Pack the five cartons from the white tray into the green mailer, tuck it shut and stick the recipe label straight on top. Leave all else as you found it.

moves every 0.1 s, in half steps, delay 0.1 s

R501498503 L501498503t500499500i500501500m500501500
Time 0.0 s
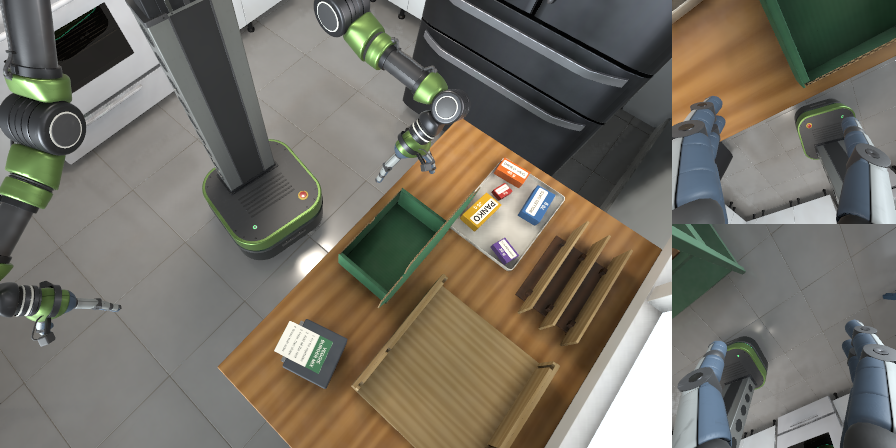C565 R357724292500600492407497463126t500425646i512574647m488574647e366645370 L551724393501600492404499473126t500575645i512426647m488426647e505651461

L503498509500492500500t500491500i500509500m500509500
L509498523499478497500t500488500i500512500m500512500
L516498540498460496500t500489500i500511500m500511500
L522498556499442494500t500489500i500511500m500511500
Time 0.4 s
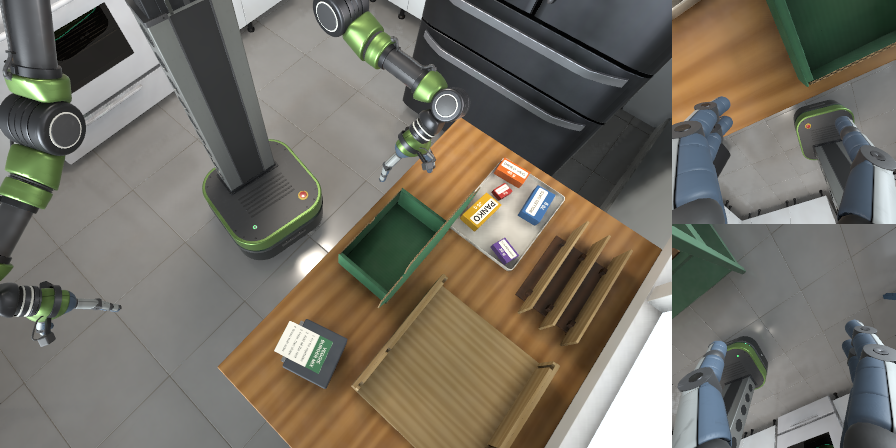C565 R357724292500600492407497463126t500425646i512574647m488574647e366644369 L552724395502600493406499467112t500566646i512436647m488436647e505652462

L525498566497430493500t500489500i500511500m500511500
L528498572497422493500t500489500i500511500m500511500
L530498574497420493500t500489500i500511500m500511500
L531498572497420493500t500489500i500511500m500511500
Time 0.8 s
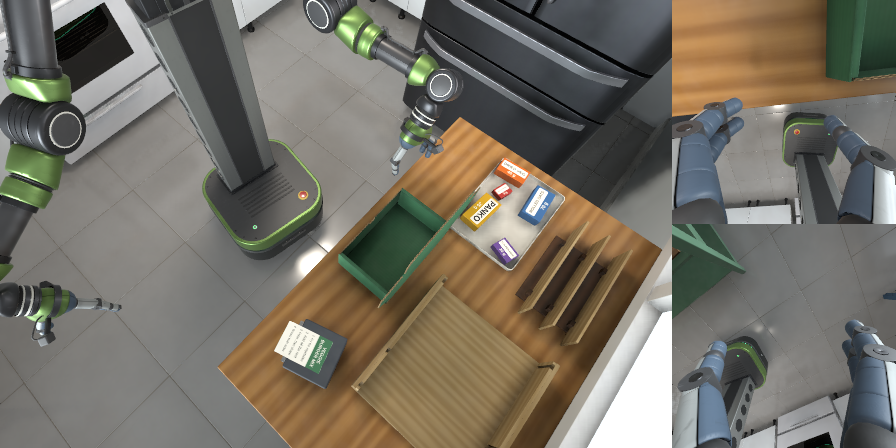C565 R357724292500600492407497463126t500425646i512574647m488574647e366644369 L556723405508599494427502432084t500551646i512450647m488450647e496658473

L531498572498420492500t500489500i500511500m500511500
L531498572498420492500t500489500i500511500m500511500
L531498575498420492500t500496500i500503500m500503500
L531498575498420492500t500484497i500512498m500512498
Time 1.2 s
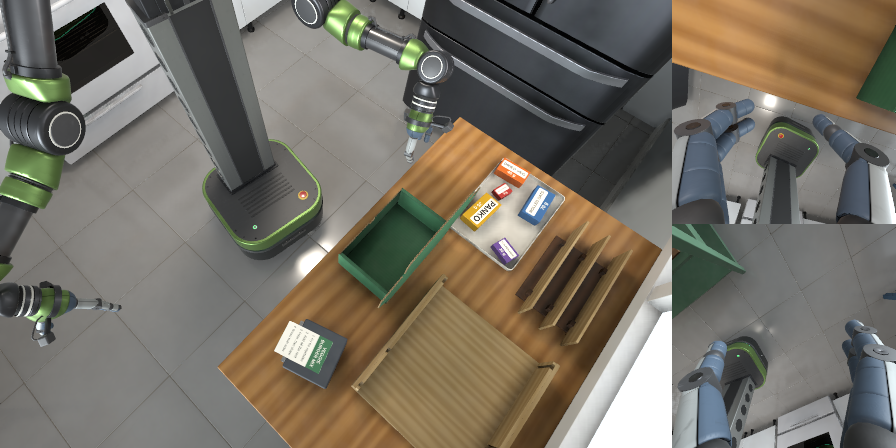C565 R357724292500600492407497463126t500425646i512574647m488574647e366644369 L560723415513599497457503410062t500540646i512461647m488461647e490661480

L531498575498420492500t500496499i500503499m500503499
L531498572498420492500t500484497i500513498m500513498
L532498570497420491500t500504501i500498501m500498501
L532500570497420491500t500505501
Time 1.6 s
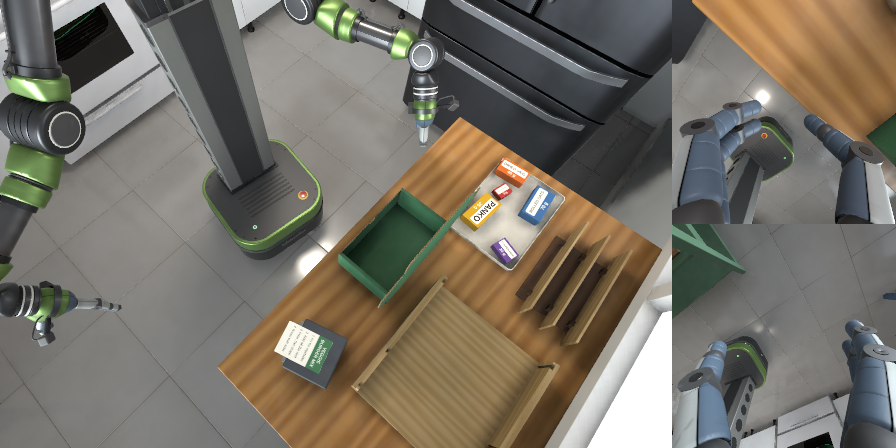C565 R357724292500600492407497463126t500425646i512574647m488574647e366644369 L565723426517598503498504400042t500528644i512470645m488470645e483663486

L532498573498420492500i500495501m500495501
L532498570498420492500
L528498565498428492500
L523498555498440492500
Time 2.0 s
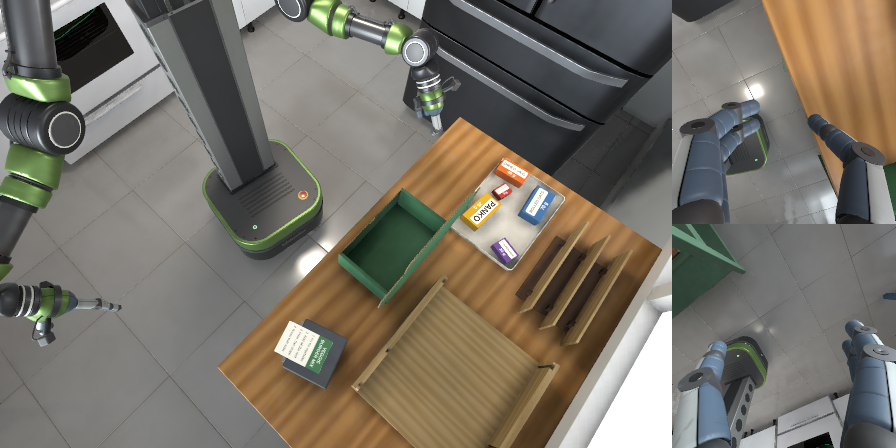C565 R357724292500600492407497463126t500425646i512574647m488574647e366644369 L570723437518598510540502408053t500536645i512465647m488465647e478664489

L517498538499458494500
L510500524
hold
L501500506500496500500
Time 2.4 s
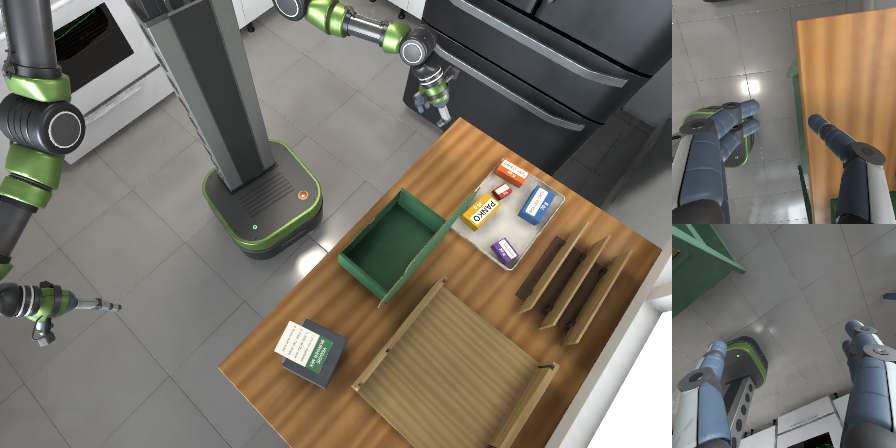C565 R357724292500600492407497463126t500425646i512574647m488574647e366644369 L573723442518597513559500419053t500536645i512465647m488465647e476664490

L501500503
hold
hold
B503501500
B510502498
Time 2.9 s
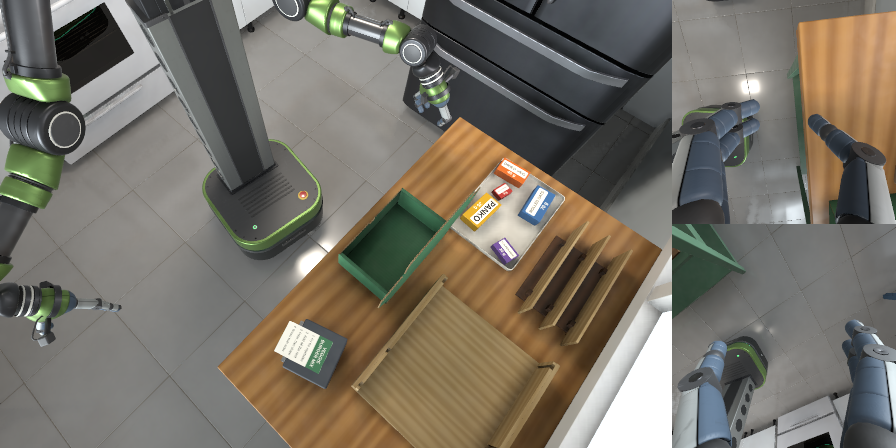C565 R357724292500600492407497463126t500425646i512574647m488574647e366644369 L573723443518597514560500420053t500536645i512465647m488465647e476664490

B520505496
B531507494
B540509493
B547510492
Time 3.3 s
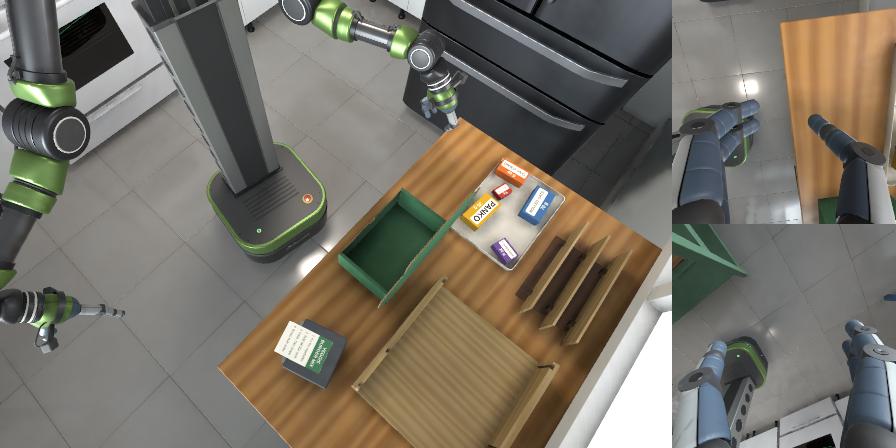C565 R361724288500600492406497465126t500425646i512574647m488574647e371644365 L579722435519597513559499419053t500536645i512465647m488465647e482664485

B552512491
B556513490
B558513490
B557513490
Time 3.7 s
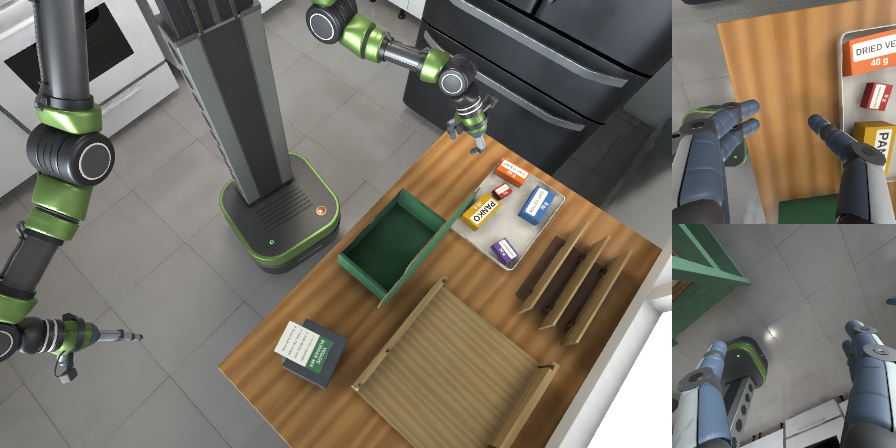C565 R375724274499600492406497467126t500425646i512574647m488574647e385644353 L597723416519597513557500418053t500536645i512465647m488465647e499664469

B554512490
B549511491
B543509492
B535508494
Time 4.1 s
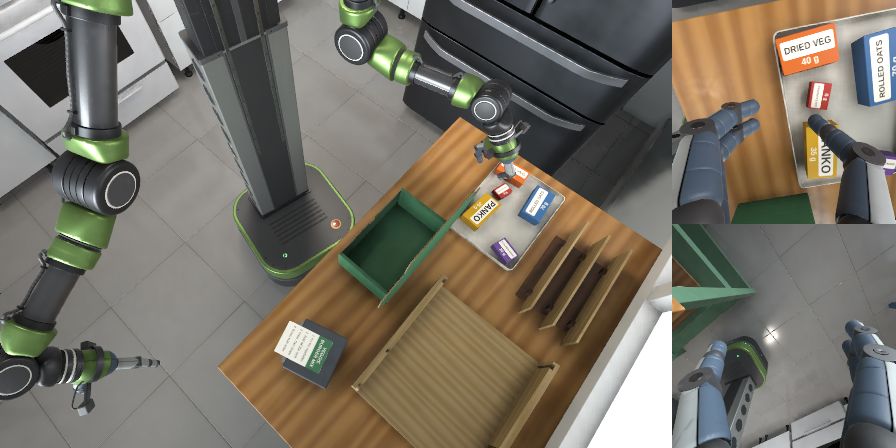C565 R387724261499600493405497470126t500425646i512574647m488574647e399644339 L612723397519597513555500416053t500536645i512465647m488465647e517664453

B526506495
B516504497
hold
hold
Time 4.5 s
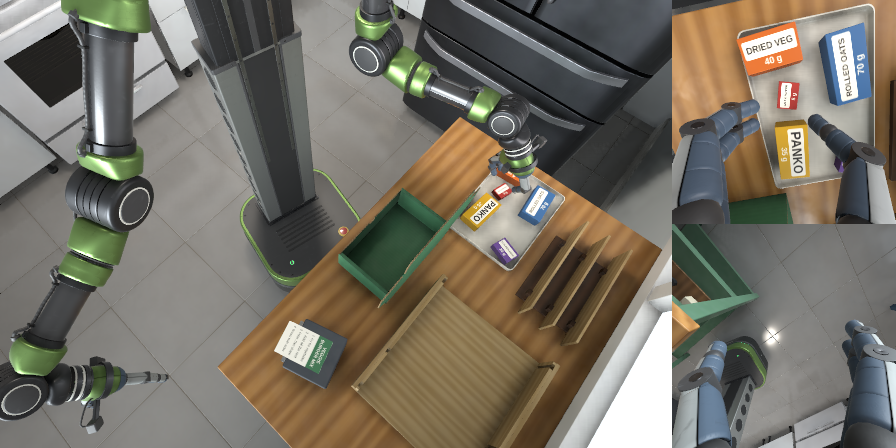C565 R392724255499600493404497471126t500425646i512574647m488574647e406645332 L619723388519597512554500416053t500536645i512465647m488465647e525664444

hold
hold
hold
hold
